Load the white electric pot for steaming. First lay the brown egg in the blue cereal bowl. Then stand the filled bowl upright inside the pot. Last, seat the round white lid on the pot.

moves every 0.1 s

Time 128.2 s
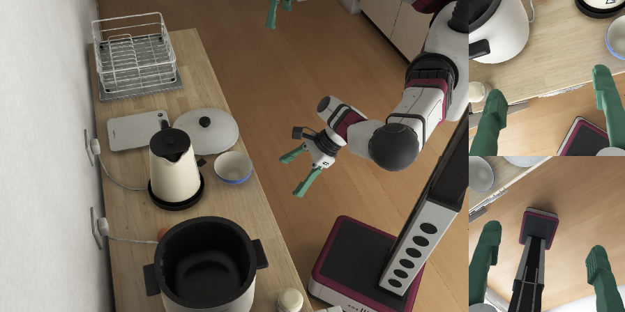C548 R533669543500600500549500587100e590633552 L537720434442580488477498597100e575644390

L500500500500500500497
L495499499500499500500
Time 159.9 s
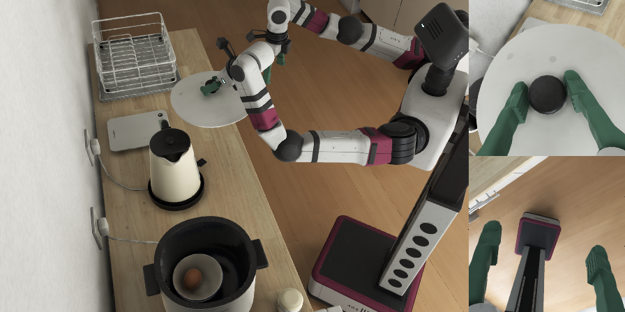C548 R533719543500600500548500587100e590683552 L483696497442572537554500584040e536705448

L492492445500483500500
L492496444500483500500
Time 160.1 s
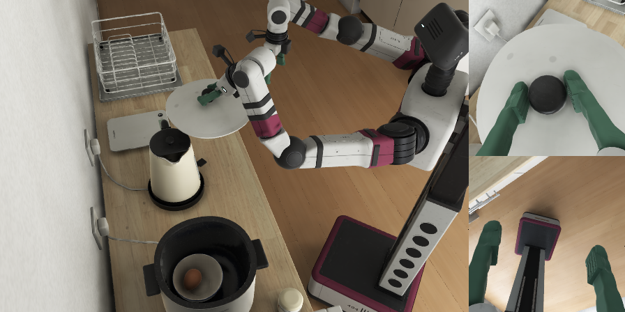C548 R533719543500600500548500587100e590683552 L481696485437572529543500591040e537704441

L493496444500483500500
L495497444500482500500
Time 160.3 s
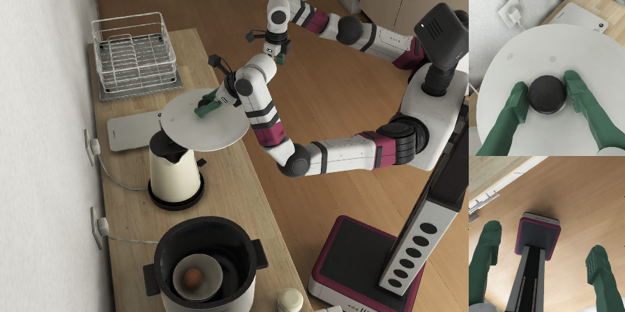C548 R533719543500600500548500587100e590683552 L479695472434572521530500595040e539703434

L496497445500481500500
L498499446500481501500
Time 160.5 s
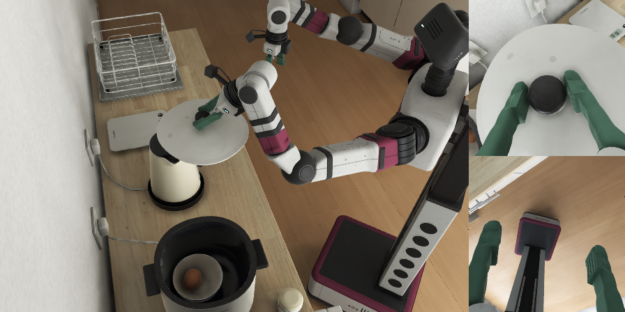C548 R533719543500600500548500587100e590683552 L478695460432572511516499599040e541702427

L499501446499482500500
L500503447499482500500
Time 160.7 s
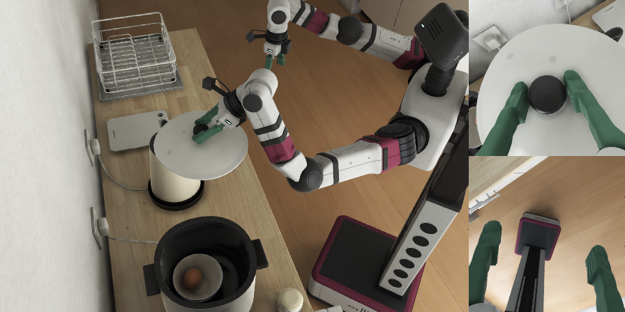C548 R533719543500600500548500587100e590683552 L478696448431572502502500600040e544701421

L502506447500482500500
L503508448500482500500
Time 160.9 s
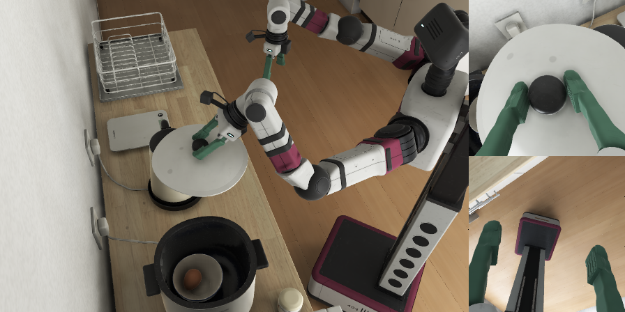C548 R533719543500600500549500587100e590683552 L478698436431572492488500599041e548700415

L504510449500481500500
L505513450499481500500
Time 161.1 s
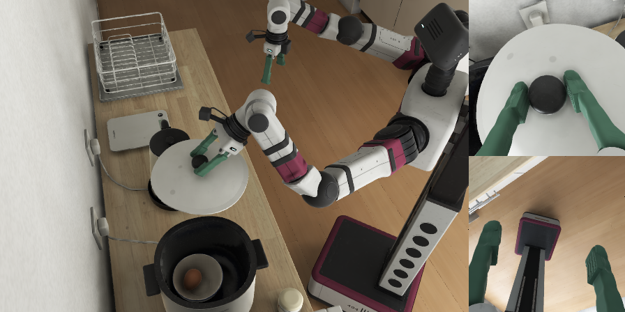C548 R533719543500600500548500587100e590683552 L479701425433572482474500597041e551700409

L506515451499482500500
L507515452500482500500
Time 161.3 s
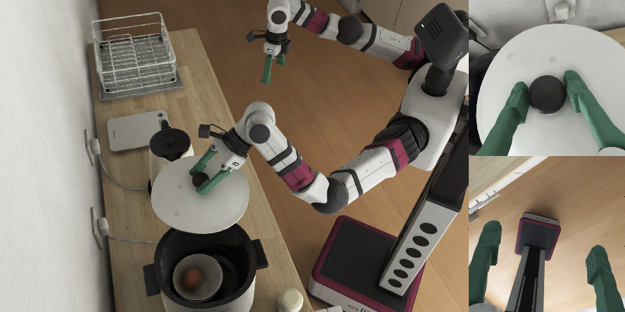C548 R533719543500600500548500587100e590683552 L479705414436572473461500592041e556699404

L507515453500482500500
L507515453500483500500
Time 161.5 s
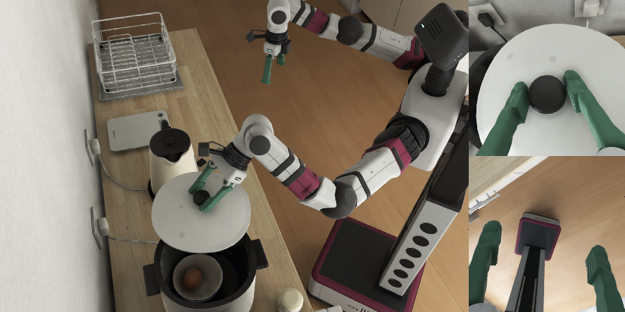C548 R533719543500600500548500587100e590683552 L481709403440572464449500586041e560698400

L507514453500485500500
L506512454500487500500
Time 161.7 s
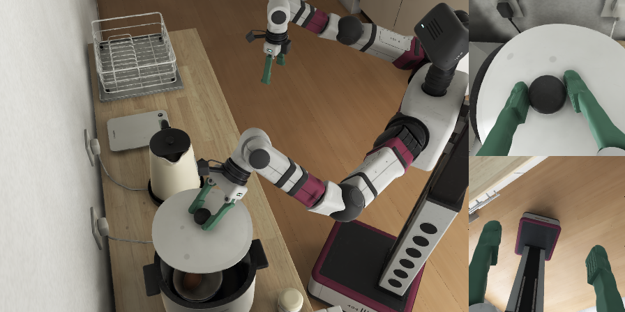C548 R533719543500600500548500587100e590683552 L482712392444572458439499580041e563697397

L506510458500489500500
L505507468499492500500
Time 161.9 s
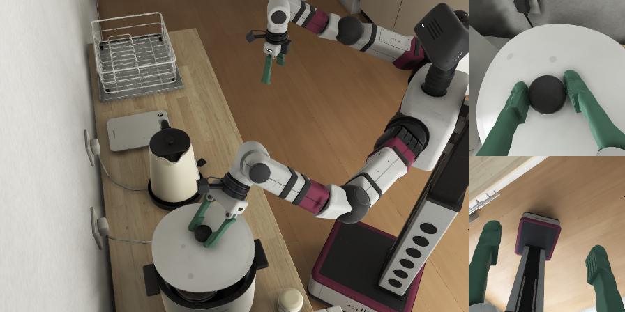C548 R533719543500600500548500587100e590683552 L482715383448572454433500575041e566696396

L504503479499494500500
L503501491
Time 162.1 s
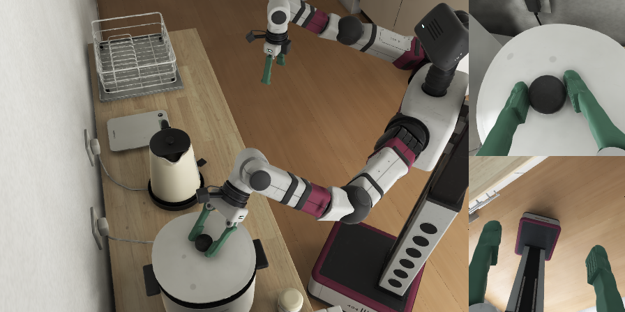C548 R533719543500600500548500587100e590683552 L483716379450572452431500572040e566695395

L501499499
L501497501
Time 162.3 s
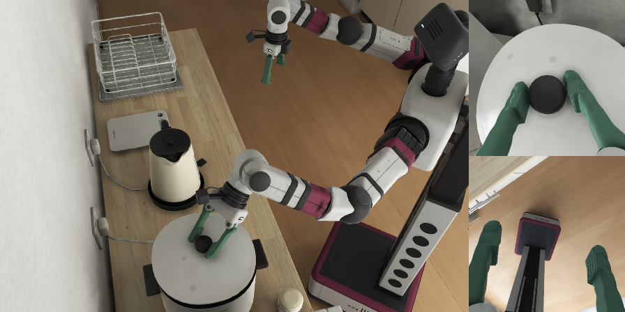C548 R533719543500600500548500587100e590683552 L483716379450572452431500572040e566695395

hold
hold
hold
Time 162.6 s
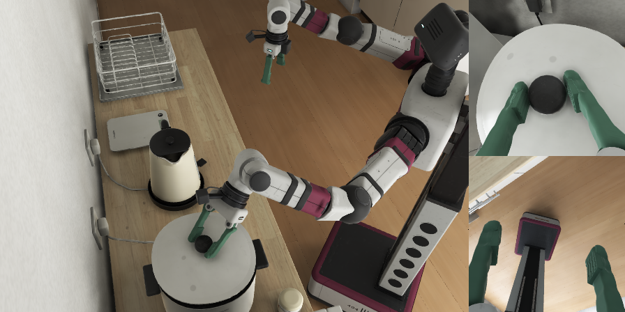C548 R533719543500600500549500587100e590683552 L483716379450572452431500572040e566695395

L502498501
L502498502
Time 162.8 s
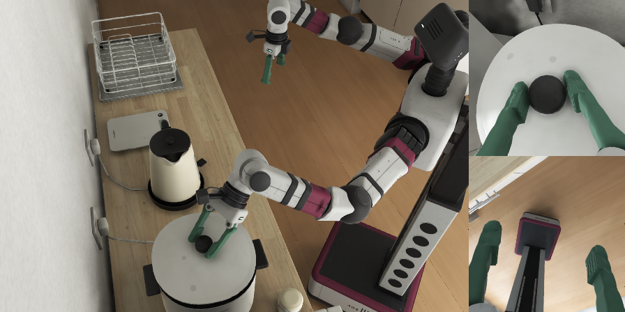C548 R533719543500600500549500587100e590683552 L483716379450572452431500572040e566695395

hold
hold
hold
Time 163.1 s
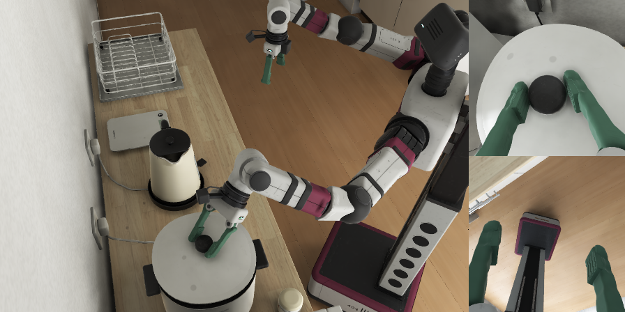C548 R533719543500600500548500587100e590683552 L483716379450572452431500572040e566695395

L502503501501500498500
L503507501502500497500
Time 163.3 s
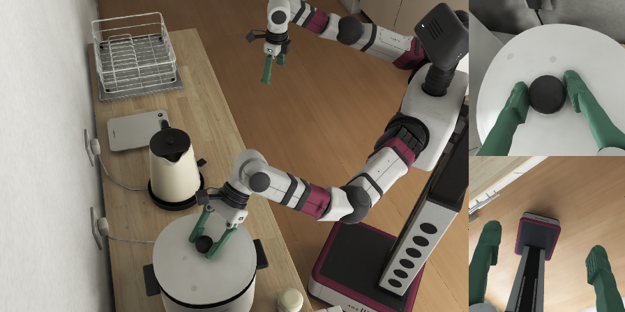C548 R533719543500600500548500587100e590683552 L483717379451573453431501572040e566696395

L503508501502500498500
L502508501
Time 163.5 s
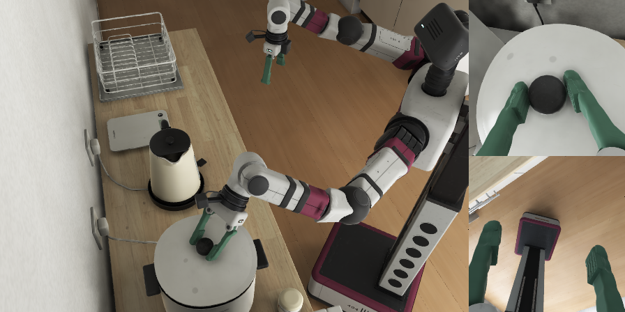C548 R533719543500600500548500587100e590683552 L483720379452574453431501572040e566696395

L502506501
L502504501
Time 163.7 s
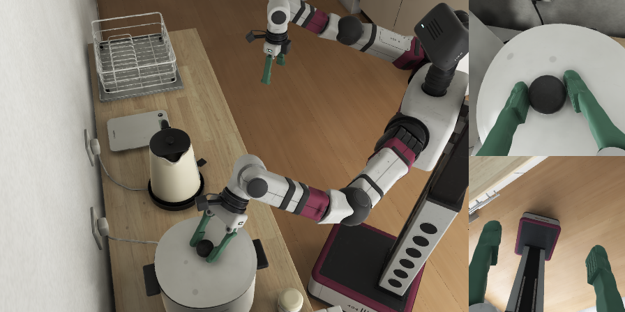C548 R533719543500600500548500587100e590683552 L483721379452574453431500572040e566697395

L502501501
hold
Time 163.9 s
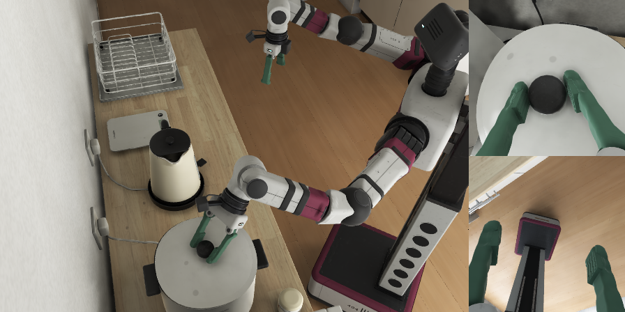C548 R533719543500600500548500587100e590683552 L484722379452575453431501572040e567697395

hold
L501499501
L501501501500500500523
hold
